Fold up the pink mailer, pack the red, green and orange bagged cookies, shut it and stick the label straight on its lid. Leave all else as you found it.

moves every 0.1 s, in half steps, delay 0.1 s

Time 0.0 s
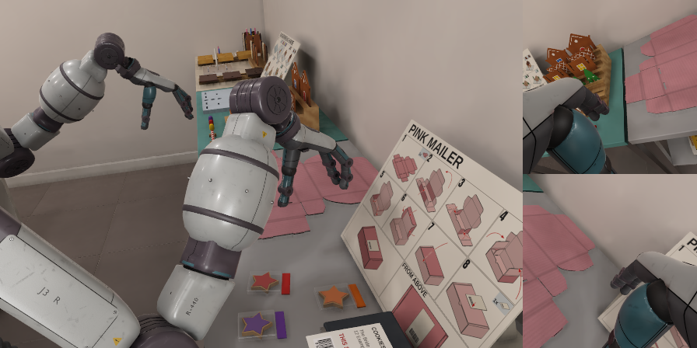C526 R517606443500600500588500548119t521486652i530630654m506630655e449626357 L418600558499600500413499451119t521513652i530370654m506370654e301607534

hold
Ri499500500m500498500
Ri497500500m500476498
Ri494500500m501446482
Ri493500499m502433454
Rm502451448
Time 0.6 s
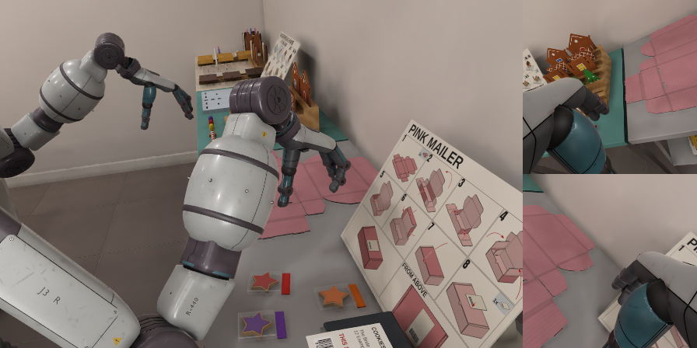C526 R517606443500600500588500548095t521486652i524628654m507576635e449626357 L418600558499600500413499451119t521513652i530370654m506370654e301607534

Rm502479463
hold
Rm501498492
Rm500500494
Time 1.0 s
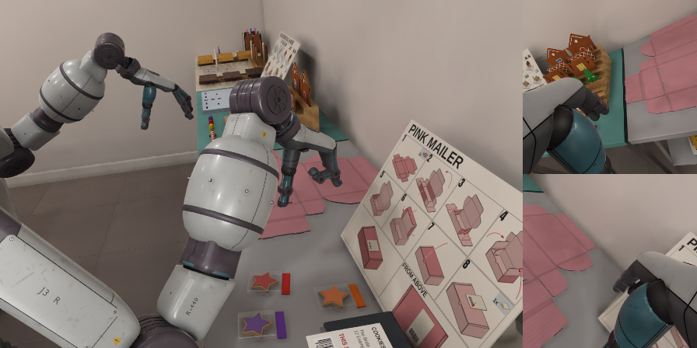C526 R517606443500600500588500548083t521486652i522625654m509554597e449626357 L418600558499600500413499451119t521513652i530370654m506370654e301607534

Lt509495502i500496498m500499500
Lt546468501i502482492m500489498
Lt571431484i504471484m500472494
Lt562401459i506465476m500458485
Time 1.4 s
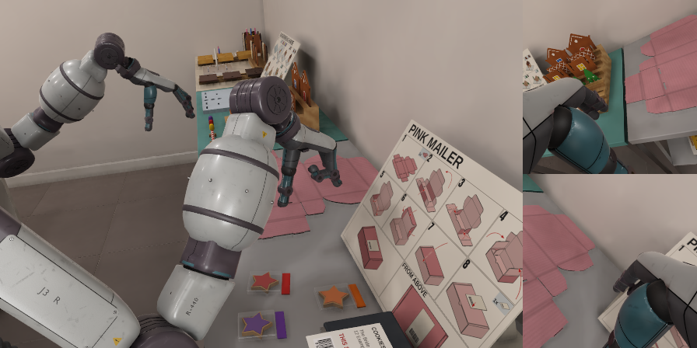C526 R517606443500600500588500548083t521486652i522625654m508555593e449626357 L418600558499600500413499451115t551497655i531359649m506363654e301607534

Lt515393442i506470475m501456475
Lt481422453i504479480m501470478
Lt476462477i502493493m500488490
Lt486490496i498502502m500501501
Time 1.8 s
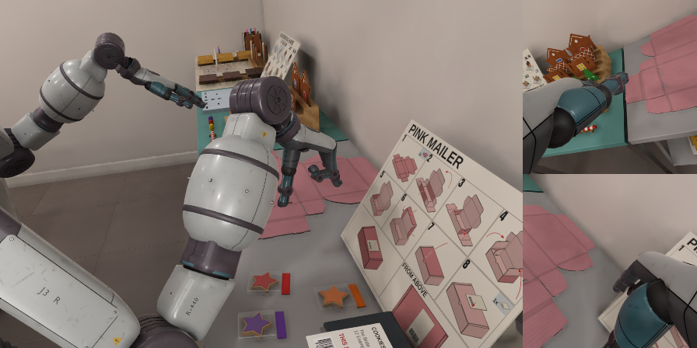C526 R517606443500600500588500548083t521486652i522625654m508555593e449626357 L418600558499600500413499451039t585380595i537327625m506314629e301607534

Lt496509508i491530522m499528519
Lt491527516i489570532m499592519
Lt478544514i492595522m501622476
Lt462554501i497574506m503593448
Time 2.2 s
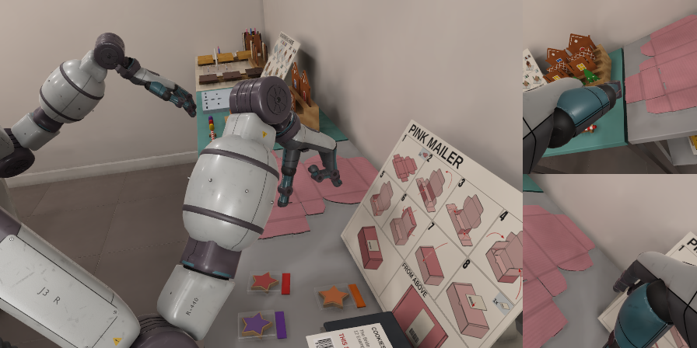C526 R517606443500600500588500548083t521486652i522625654m508555593e449626357 L418600558499600500413499451000t571392607i527377655m505378654e301607534

Lt466542492m502540451
Lt478526492i500513497
Lt490510494i500505499m501503492
Ri499499500 Lt495503497i500502499m501501494
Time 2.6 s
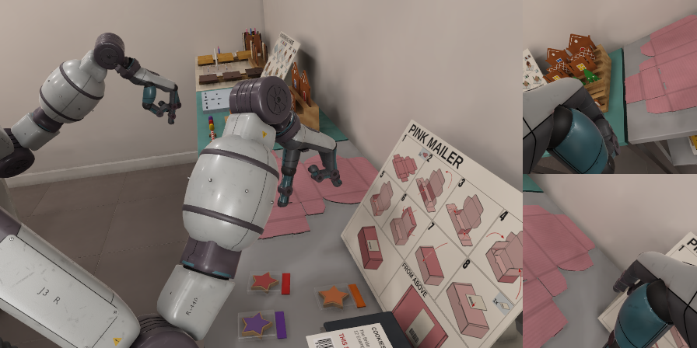C526 R517606443500600500588500548083t521486652i522625654m508555593e449626357 L417600558499600500413499451000t534442603i525434655m508445599e301607534

Rt500503501i499496500 L516504477502502496500t496503498i501506499
Rt500507501i500493500 L539510443505504489500
Rt500510501i500493499 L557514419508504483500i500503499
Rt500511501i500493499 L562514412507504481500i500502500
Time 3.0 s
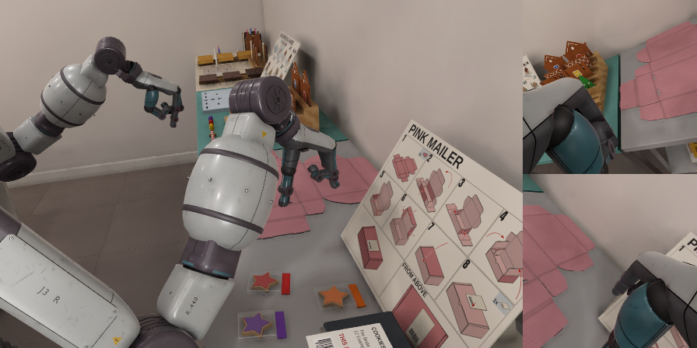C526 R517606444500600500588500548074t522491653i521617656m508555593e449626357 L423601550504600502412505453000t530445600i526439654m509446594e302610533

Rt500510500i500493499 L560514413508506483500i500502499
Rt500510500i500492500 L560514413508506483500
Rt500511500i500490496 L560516413507506481500i500501500e535548448
Rt500510499i501489491 L560516413507506481500i500499501
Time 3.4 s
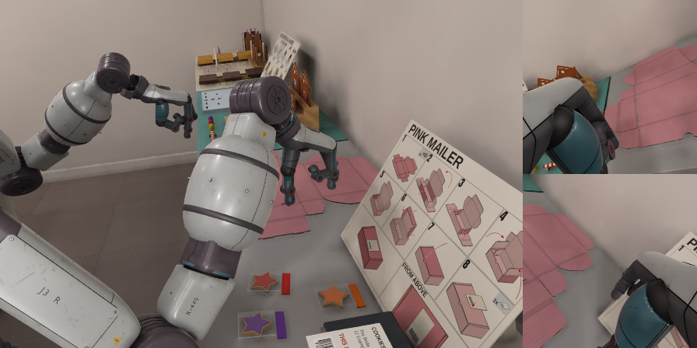C526 R517606444500600500588500548056t522504653i522607655m508555593e449626357 L437604531517598508412519457000t529445600i526441653m509446593e309618525

Rt500510493i502490485 L560516413507506481500
Rt502510486i503491484 L559516415507506481500
Rt502510483i501497492 L559516415508506483500
Rt501505489i501497495 L559516415510506482500
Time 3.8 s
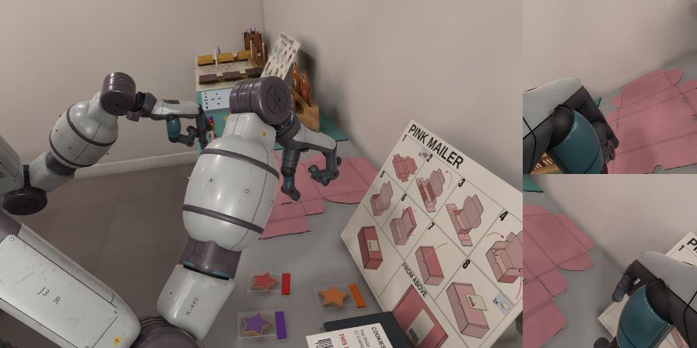C526 R517606443500600500588500548033t524520641i524592636m508555593e449626357 L452608511531594513414534463000t529446600i526440654m509446593e319630510

Rt500505493i500498499 L561516414508506480500
Rt500502500 L561516414507506481500
Rt501507498i501494498m500500497 L544512435506504487500
Rt500501498i500499500m500499500 L519506471
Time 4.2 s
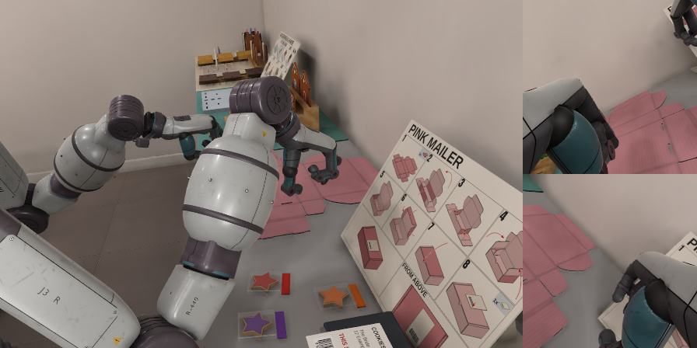C526 R517606443500600500588500548028t524524636i525590635m508555593e449626357 L464610495542589516417545468000t529446600i526440654m509446593e325636498

Rt500500499i500498499
Rt500499499i500503501
hold
Rm500501500
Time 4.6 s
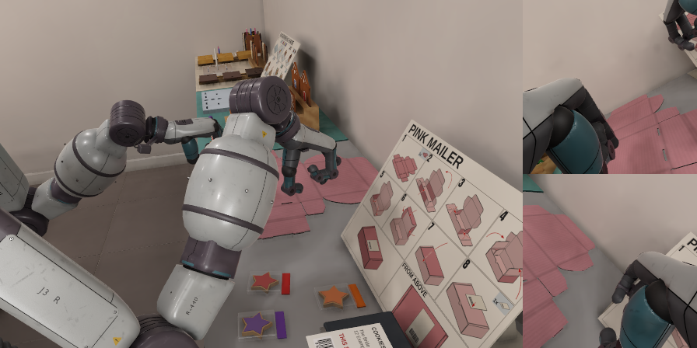C526 R517606444500600500588500548025t524526634i525590635m508554593e449626357 L465611494544588517417547469000t529446600i526440654m509446593e326638495

hold
R502500499
hold
R500500500
hold
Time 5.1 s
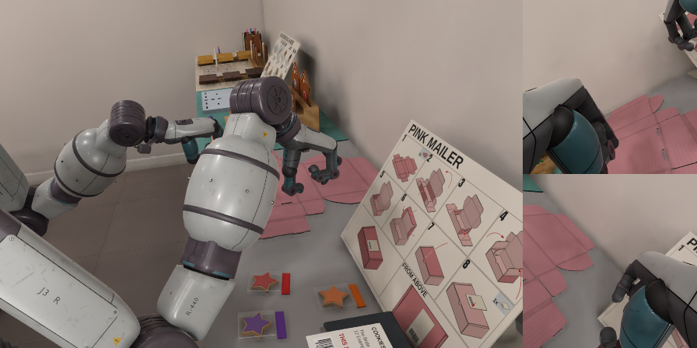C526 R517606443500600500588500548025t524526633i525590635m508555593e449626357 L465611494544588517417547469000t529446600i526440654m509446593e326638495

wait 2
B500502499
B501506496
B502510493
L499500503499500498500 B503514491
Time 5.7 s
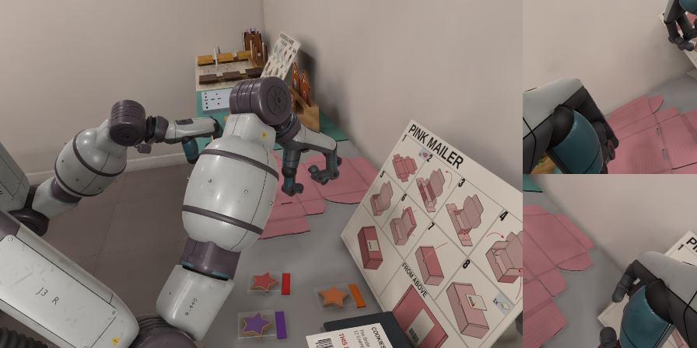C526 R517606443500600500588500548025t524526633i525590635m508555593e448626357 L465611494544588517417547469000t529446600i526440654m509446593e326638496

B504518490
B504521487
B505524485
B505527483
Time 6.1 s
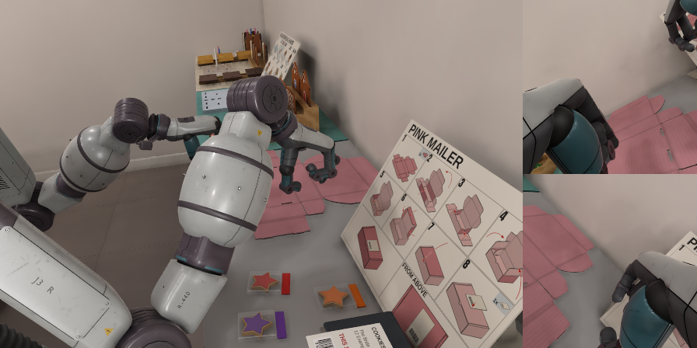C526 R516607445500600500589500545025t524526633i525590635m508555593e445626361 L466611498545588515416547472000t529446600i526440654m509446593e326638504

B506530481
B507532479
B507534478
B507536477
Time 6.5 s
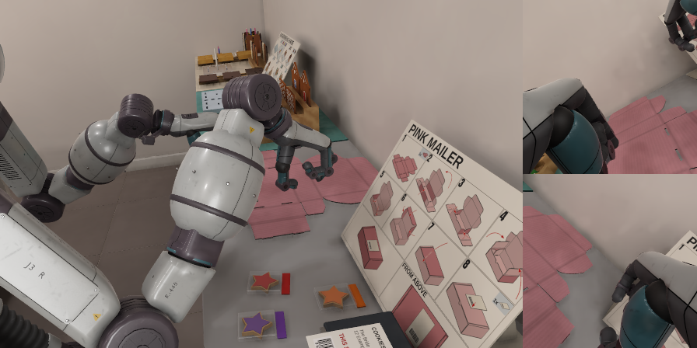C526 R515606449500600500592500539025t524526633i525590635m508555593e437626370 L468611504546588512415547478000t529446600i526440654m509446593e329638521

B508538477
B508539476
B508539476
B508539475
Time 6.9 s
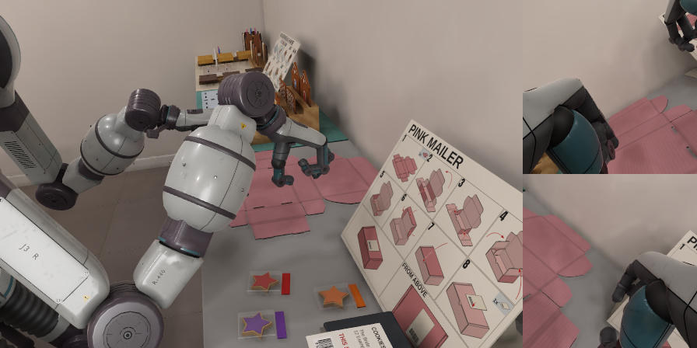C526 R513606453500600500595500532025t524526633i525590635m508555593e430626380 L470611511546588509413547484000t529446600i526440654m509446593e333638538

B508538475
B508537476
B508536477
B507535478
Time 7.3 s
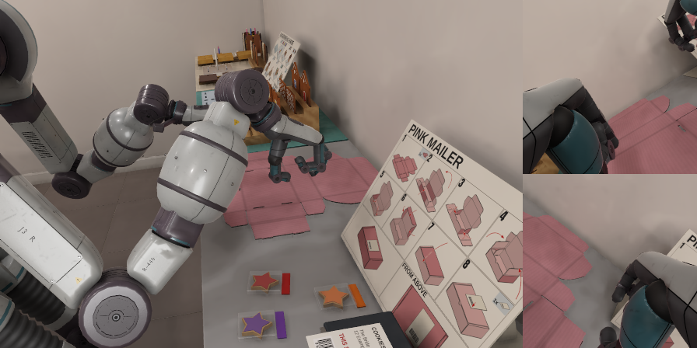C526 R512606456500600500597500526025t524526633i525590635m508555593e425626387 L473611517547588506412547489000t529446600i526440654m509446593e337638550

B507534479
B506532480
B506529482
B505525484
